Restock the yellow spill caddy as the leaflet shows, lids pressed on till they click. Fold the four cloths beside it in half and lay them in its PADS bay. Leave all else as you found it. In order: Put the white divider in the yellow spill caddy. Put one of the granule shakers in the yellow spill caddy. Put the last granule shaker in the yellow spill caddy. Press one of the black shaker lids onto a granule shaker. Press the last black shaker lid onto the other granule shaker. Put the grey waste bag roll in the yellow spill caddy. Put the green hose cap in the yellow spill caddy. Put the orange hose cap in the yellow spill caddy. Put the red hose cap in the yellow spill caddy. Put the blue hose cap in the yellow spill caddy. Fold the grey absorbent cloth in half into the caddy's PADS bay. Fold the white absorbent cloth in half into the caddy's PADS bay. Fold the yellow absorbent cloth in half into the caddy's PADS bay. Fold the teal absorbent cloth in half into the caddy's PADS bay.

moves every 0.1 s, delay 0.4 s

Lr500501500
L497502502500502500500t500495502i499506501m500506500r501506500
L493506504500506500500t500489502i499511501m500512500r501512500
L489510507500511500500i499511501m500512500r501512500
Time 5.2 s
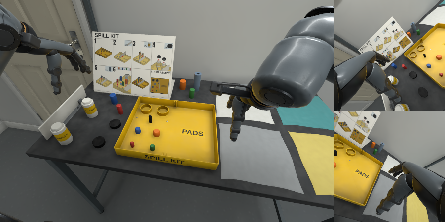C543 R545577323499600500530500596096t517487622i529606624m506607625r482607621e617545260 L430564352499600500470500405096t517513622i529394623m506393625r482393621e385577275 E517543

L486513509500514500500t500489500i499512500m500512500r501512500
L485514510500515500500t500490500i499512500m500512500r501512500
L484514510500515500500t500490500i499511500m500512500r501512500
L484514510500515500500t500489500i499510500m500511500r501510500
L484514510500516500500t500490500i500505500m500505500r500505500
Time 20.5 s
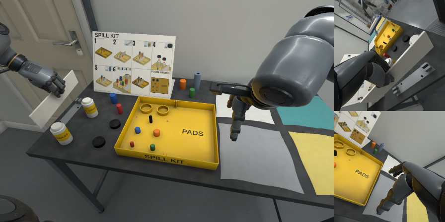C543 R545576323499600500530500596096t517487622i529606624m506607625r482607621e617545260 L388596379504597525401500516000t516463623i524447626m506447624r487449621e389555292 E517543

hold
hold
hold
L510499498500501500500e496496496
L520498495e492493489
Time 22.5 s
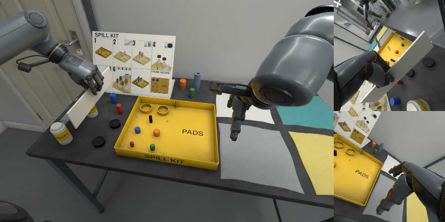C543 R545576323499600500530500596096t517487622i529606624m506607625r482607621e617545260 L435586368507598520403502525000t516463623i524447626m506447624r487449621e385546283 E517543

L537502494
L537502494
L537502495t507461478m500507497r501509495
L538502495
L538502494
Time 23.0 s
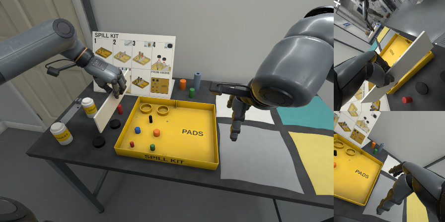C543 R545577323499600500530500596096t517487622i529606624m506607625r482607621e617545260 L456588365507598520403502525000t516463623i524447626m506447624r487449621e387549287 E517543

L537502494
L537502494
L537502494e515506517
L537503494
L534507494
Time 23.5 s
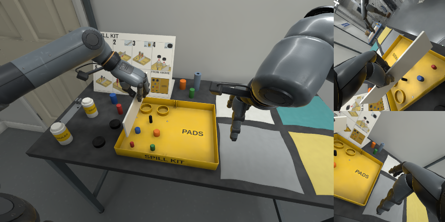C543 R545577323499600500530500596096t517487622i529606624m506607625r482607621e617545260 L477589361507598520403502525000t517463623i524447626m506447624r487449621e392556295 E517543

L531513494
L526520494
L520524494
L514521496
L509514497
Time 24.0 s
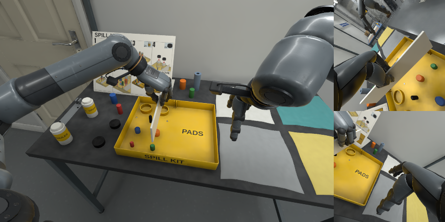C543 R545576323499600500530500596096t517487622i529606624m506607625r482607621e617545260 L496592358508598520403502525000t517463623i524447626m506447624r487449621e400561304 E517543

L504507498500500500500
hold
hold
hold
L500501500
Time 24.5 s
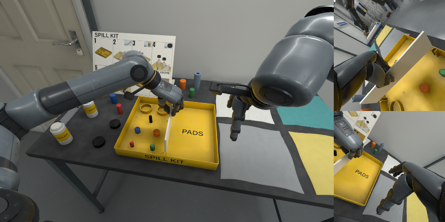C543 R545576323499600500530500596096t517487622i529606624m506607625r482607621e617545260 L505603356508598520403502525000t517463623i524447626m506447624r487449621e405567307 E517543

L500503500500501500500
L500503499
L500503499500501500500
L499503499500502500500
L499503499
L500501500
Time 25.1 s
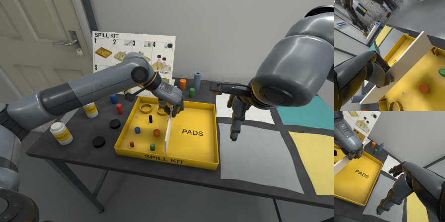C543 R545576323499600500530500596096t517487622i529606624m506607625r482607621e617545260 L505604356508598520403502526000t517463623i524447626m506447624r487449621e405568308 E517543

hold
hold
hold
L500500500
L500502500
L500504500
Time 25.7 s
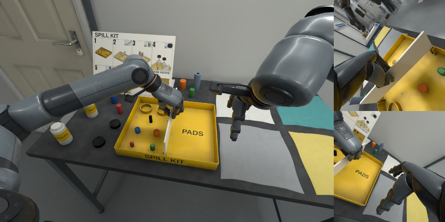C543 R545576323499600500530500596096t517487622i529606624m506607625r482607621e617545260 L505605356508598520404502528000t517463623i524447626m506447624r487449621e405568307 E517543

L500505500
L500504499
L500504499
L500504500
L500504500
L500504500
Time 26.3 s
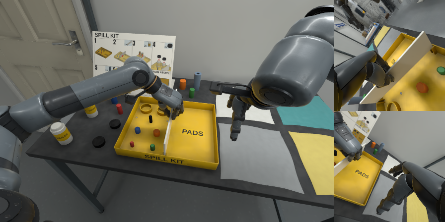C543 R545576323499600500530500596096t517487622i529606624m506607625r482607621e617545260 L505607356508598520404502528000t517463623i524447626m506447624r487449621e406569307 E517543

L500504499
L500504499
L500504500
L500504500
L501504500
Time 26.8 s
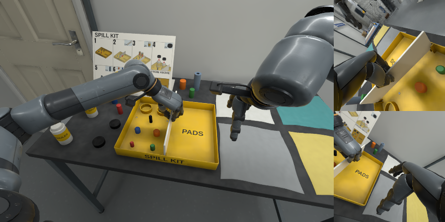C543 R545576323499600500530500596096t517487622i529606624m506607625r482607621e617545260 L505609356508598520404502528000t517463623i524447626m506447624r487449621e405570307 E517543

L501504500
L500504499
L500504499
L500504500
L500504500
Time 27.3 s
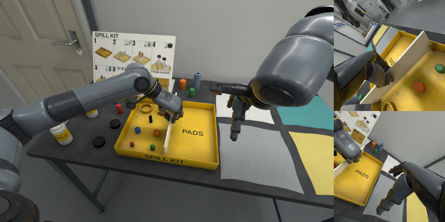C543 R545576323499600500530500596096t517487622i529606623m506607625r482607621e617545260 L505612356508598520404502528000t517463623i524447626m506447624r487449621e406571307 E517543

L500504500
L500504499
L500504499
L501504500
L501504500
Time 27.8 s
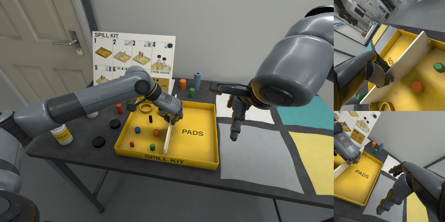C543 R545576323499600500530500596096t517487622i529606624m506607625r482607621e617545260 L505614356508598520404503528000t517463623i524447626m506447624r487449621e406572306 E517543

L500499500t506461479i498528485m500505497
hold
hold
hold
hold
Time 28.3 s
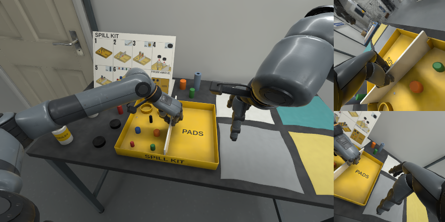C543 R545576323499600500530500596096t517487622i529606624m506607625r482607621e617545260 L505616356509598520404503528000t517463623i524447626m506447624r487449621e406573306 E517543

hold
L501500500
L501502500
L501504500
L500505500
hold
L500506500
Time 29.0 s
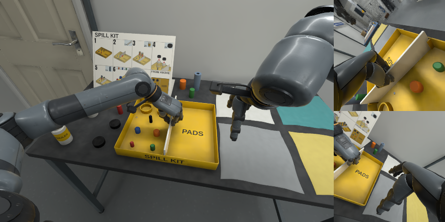C543 R545576323499600500530500596096t517487622i529606624m506607625r482607621e617545260 L505616356508598520404503528000t517463623i524447626m506447624r487449621e406573306 E517543

hold
L500505500
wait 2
Lt505464482i498527486m500505499r501509495
Lt503473488i499512495m500501500r501508495
Lt501495499i501488502m500488503r501512487
Lt500524503i504460502m500466504r501516470
Lt500542501i504455500m500456502r500513456
Lt498543498m500459498r500506456
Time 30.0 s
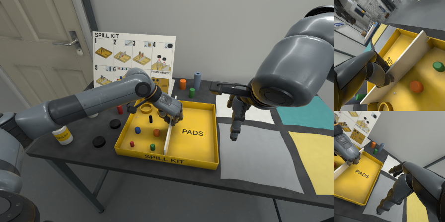C543 R545576323499600500530500596096t517487622i529606624m506607625r482607621e617545260 L505616356509597521404503528000t517463623i524447626m506447624r487449621e406573306 E517543

L495499501t501529496i502482496m500476496r500503466
R495499499 L495499499t501514497i501490497m500489497r500500489
Lt501506498r500500496
hold
R503500500 L503501500
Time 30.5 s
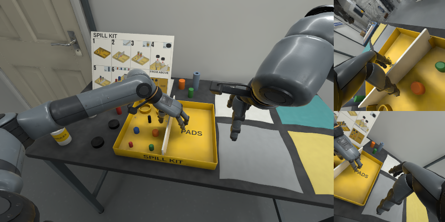C543 R545576323499600500530500596096t517487622i529606624m506607625r482607621e616545260 L505617356508598520404502528086t516504624i528402626m506399627r487460574e405573306 E517543

L500494500t500491502i499508501m500505500
L498483500i499509501m500510500
L499472500m500504500
L499463500t500487502i500504501m500503500r500500499
L496462501t500499500i500501500m500501500
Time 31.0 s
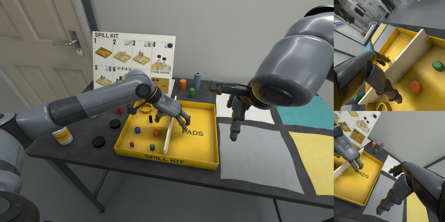C543 R545576323499600500530500596096t517487622i529606624m506607625r482607621e617545260 L505617356508598520404502528096t517512622i529394624m506393625r487460567e405573306 E517543

L491466502499498500500t500495501i500504501m500503500
R500500500 L483474504498494500500t500485501i499509501m500509500r500500497
L473485507497490500500t500502500i500499500m500500499r500500501
L467493509496487500500t500507498m500500499r500500501
L464496510496486500500m500497500
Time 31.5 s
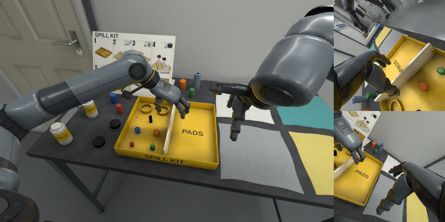C543 R545576323499600500530500596096t517487622i529606624m506607625r482607621e617545260 L503600356508598520404502527080t517500624i528405625m506401625r487460566e405568307 E517543

L462497511496485500500e480483480
L463498511496485500500t500502500e481480480
L464498510496486500500e483482480
L464497510496486500500
L463497511496486500500
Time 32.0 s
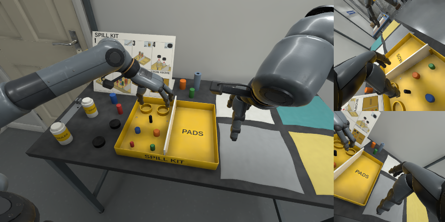C543 R545576323499600500530500596096t517487622i529606624m506607625r482607621e617545260 L487594361504599515400504505082t517502624i528404625m506403624r487460567e396561301 E517543

L462498510496486500500
L463498510496485500500
L463498511496485500500
L463497511497486500500
L463498510497486501500
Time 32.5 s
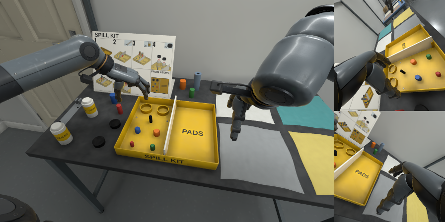C543 R545576323499600500530500596096t517487622i529606623m506607625r482607621e617545260 L466592366502600509403504477083t517503624i528404625m506403625r487460567e388551290 E517543

L463499510497487501500
L462502511497488500500
L461505512498490500500
L460508512500492500500e500492496
L460509512500493500500e500495497
